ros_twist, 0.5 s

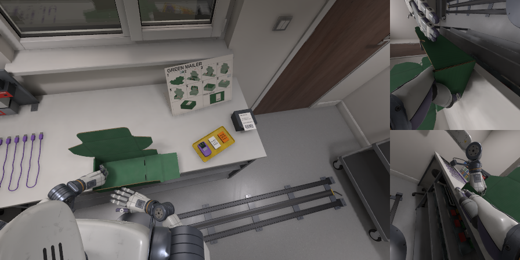R 205 8 746, 10 36 -93, 25 89 38, 29, tips 55 104 74, 27 143 97, 5 153 101, -17 145 98, -38 122 86. L 349 186 769, 67 22 -71, -14 98 16, 7, tips 12 -33 124, 20 -57 124, 4 -53 124, -12 -51 121, -27 -55 109. Base. Camera 132 -186 1793, 44 -9 -89, 3 -99 12

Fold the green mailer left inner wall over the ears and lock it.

right_twist: {linear: {x: 0.002, y: 0.000, z: 0.001}, angular: {x: 0.00, y: 0.00, z: 0.00}}
right_gripper: {position: 0.029}
right_thumb: {thumb_x: 0.000, thumb_y: 0.000, thumb_z: 0.000}
right_index: {index_x: 0.000, index_y: 0.000, index_z: 0.000}
right_middle: {middle_x: 0.000, middle_y: 0.000, middle_z: 0.000}
right_ring: {ring_x: 0.000, ring_y: 0.000, ring_z: 0.000}
right_little: {little_x: -0.002, little_y: 0.003, little_z: -0.002}
left_twist: {linear: {x: -0.001, y: 0.010, z: -0.010}, angular: {x: 0.01, y: 0.00, z: 0.00}}
left_gripper: {position: 0.000}
left_thumb: {thumb_x: 0.000, thumb_y: 0.000, thumb_z: 0.000}
left_index: {index_x: 0.000, index_y: 0.000, index_z: 0.000}
left_middle: {middle_x: 0.000, middle_y: 0.000, middle_z: 0.000}
left_ring: {ring_x: -0.002, ring_y: -0.002, ring_z: 0.001}
left_little: {little_x: 0.000, little_y: 0.000, little_z: 0.000}
cmd_vel: {linear: {x: 0.000, y: 0.000}, angular: {z: 0.000}}
